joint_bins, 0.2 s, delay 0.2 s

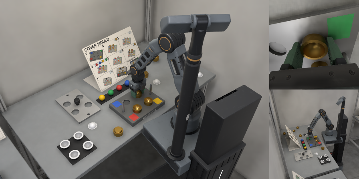R joints -11 22 126 0 32 1, 416 71 930, 1 0 -100, 18 -98 0, 53. Torso joints 544. Base. Camera -555 730 1967, 63 -42 -65, -54 -84 1

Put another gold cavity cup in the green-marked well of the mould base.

128 128 128 128 128 128 180 128 128 128 128
